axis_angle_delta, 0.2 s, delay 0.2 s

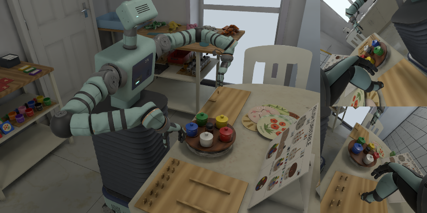R 420 -286 941, 0 0 -100, 51 86 0, 52, tips 13 7 105, 20 72 105, 5 72 105. L 431 259 941, 0 0 -100, -13 99 0, 28, tips 13 -19 105, 20 -60 106, 5 -60 105. Base. Camera 819 -1021 1637, -44 72 -53, 87 48 -7

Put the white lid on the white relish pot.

done
